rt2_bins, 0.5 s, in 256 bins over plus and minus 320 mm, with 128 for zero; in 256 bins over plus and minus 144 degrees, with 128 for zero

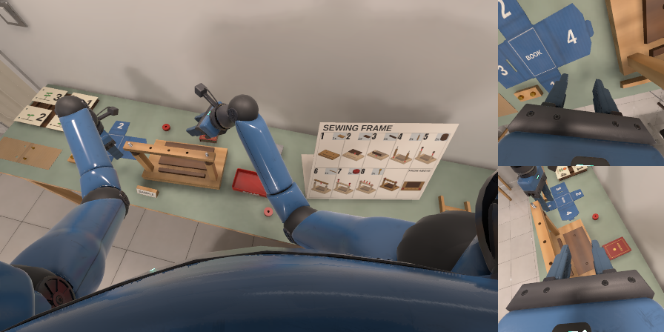R 553 106 242, 38 64 -67, 86 -51 0, 40. L 585 432 102, 0 0 -100, -76 -65 0, 48. Base. Camera 92 -7 828, 46 -5 -89, -12 -99 0

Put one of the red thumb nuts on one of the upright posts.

0 128 128 128 128 128 128 145 128 128 128 128 128 128 124 139 152 115
